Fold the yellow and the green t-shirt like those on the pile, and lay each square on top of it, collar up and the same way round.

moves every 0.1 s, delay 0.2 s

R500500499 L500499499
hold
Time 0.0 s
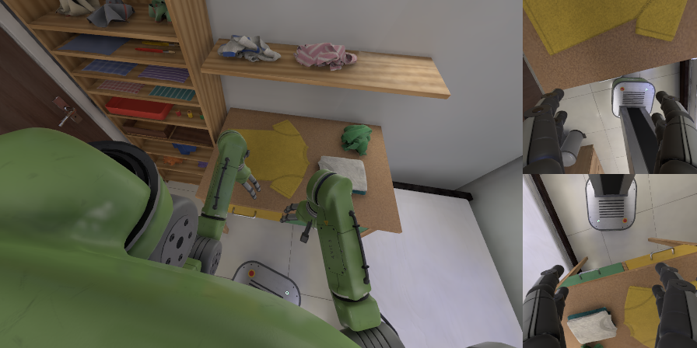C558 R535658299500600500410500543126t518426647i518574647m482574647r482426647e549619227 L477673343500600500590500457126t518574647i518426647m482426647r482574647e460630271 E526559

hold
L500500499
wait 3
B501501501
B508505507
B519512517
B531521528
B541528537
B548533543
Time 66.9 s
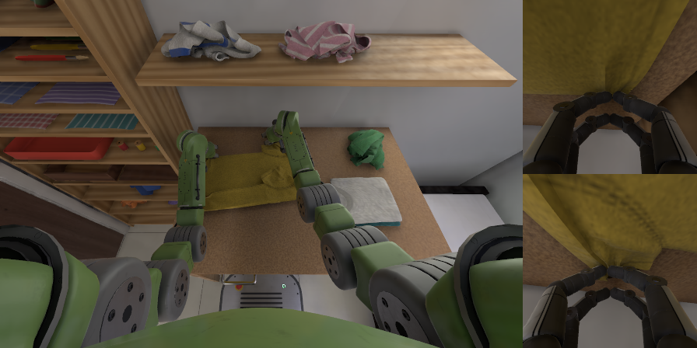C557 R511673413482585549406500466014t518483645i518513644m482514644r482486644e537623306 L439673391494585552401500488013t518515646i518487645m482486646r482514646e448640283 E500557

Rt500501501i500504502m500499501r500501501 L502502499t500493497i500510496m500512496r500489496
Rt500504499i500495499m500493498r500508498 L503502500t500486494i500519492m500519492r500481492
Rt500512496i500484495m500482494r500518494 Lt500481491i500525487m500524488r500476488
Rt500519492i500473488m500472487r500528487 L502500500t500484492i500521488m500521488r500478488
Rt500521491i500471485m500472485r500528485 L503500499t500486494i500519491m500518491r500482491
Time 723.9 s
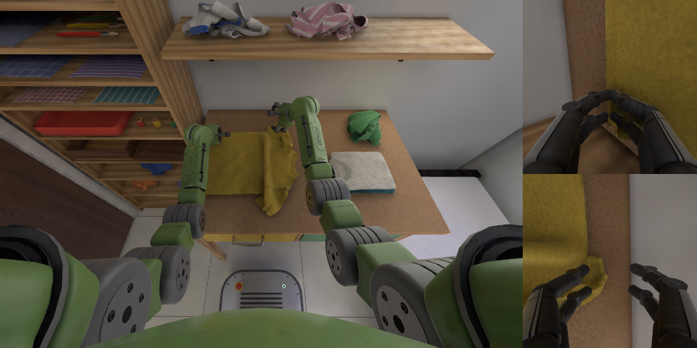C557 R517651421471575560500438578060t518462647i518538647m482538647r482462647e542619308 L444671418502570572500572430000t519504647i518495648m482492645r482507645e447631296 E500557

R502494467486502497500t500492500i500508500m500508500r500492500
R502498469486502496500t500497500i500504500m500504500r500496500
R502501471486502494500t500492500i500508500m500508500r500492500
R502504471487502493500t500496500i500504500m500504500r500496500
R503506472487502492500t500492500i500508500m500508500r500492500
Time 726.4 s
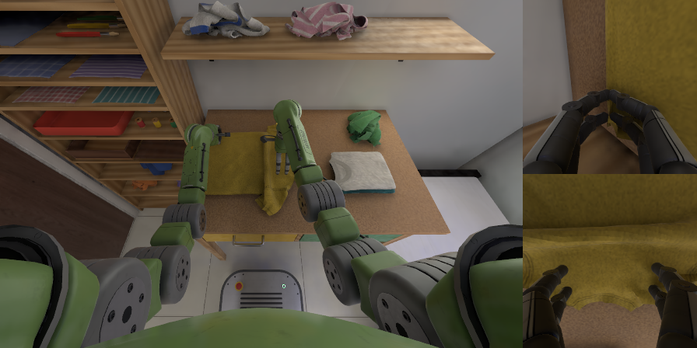C557 R521671380500600500500500600120t518432646i518568647m482568647r482432647e536616304 L444671418502570572500572430000t519504647i518495648m482492645r482507645e447631296 E500557

hold
R500500499
hold
hold
R506500500
R512500501
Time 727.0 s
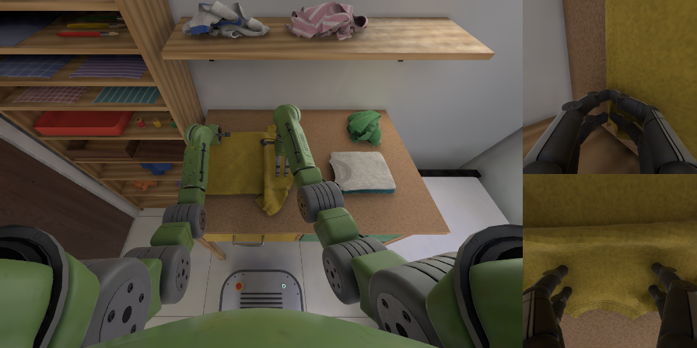C557 R521674380500600500500500600120t518432646i518568647m482568647r482432647e536617304 L444671418502570572500572430000t519504647i518495648m482492645r482507645e447631296 E500557

R514500502
R514499502
R514499502
R514499502
R514500502
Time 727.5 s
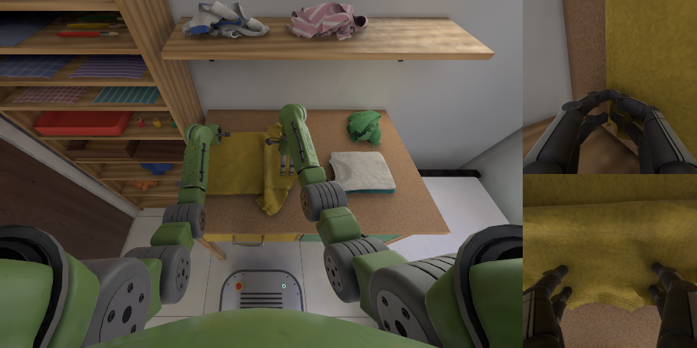C557 R527675382500600500500500600120t518432646i518568647m482568647r482432647e539617305 L444671418502570572500572430000t519504647i518495648m482492645r482507645e447631296 E500557

R514500501
R514499501
R514499502
R514500502
R514500502
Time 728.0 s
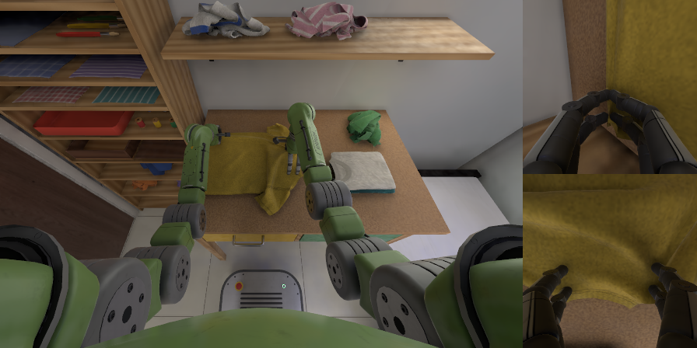C557 R534674383500600500500500600120t518432646i518568647m482568647r482432647e542616306 L444671418502570572500572430000t519504647i518495648m482492645r482507645e447631296 E500557

R513499502
R513499502
hold
R503499499
hold
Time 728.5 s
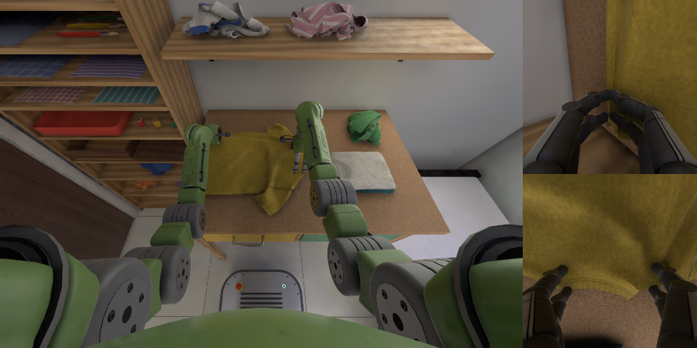C557 R540675385500600500500500600120t518432646i518568647m482568647r482432647e545616307 L444671418502570572500572430000t519504647i518495648m482492645r482507645e447631296 E500557

Re500507504
hold
Re500505504
hold
hold
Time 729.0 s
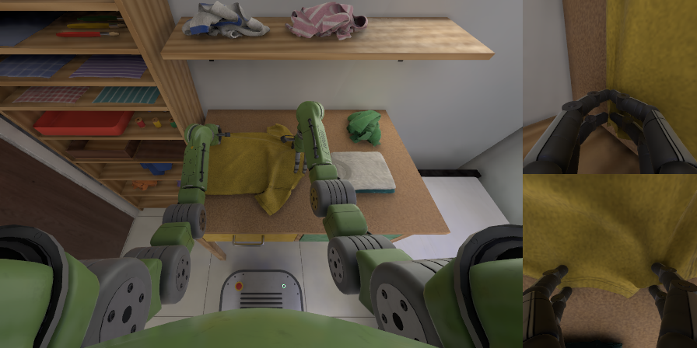C557 R540675385500600500500500600120t518432646i518568647m482568647r482432647e545617307 L444671418502570572500572430000t519504647i518495648m482492645r482507645e447631296 E500557

R500487499
R500477498t500502500i500498500m500498500r500502500
R498476496500504500500t500504501i500495501m500494501r500505501
R496484491499507500500t500510502i500486503m500485503r500514503
R492487485500509500500t500502500i500498500m500498500r500503500
R489490478500510500500t500504501i500494501m500493501r500506501
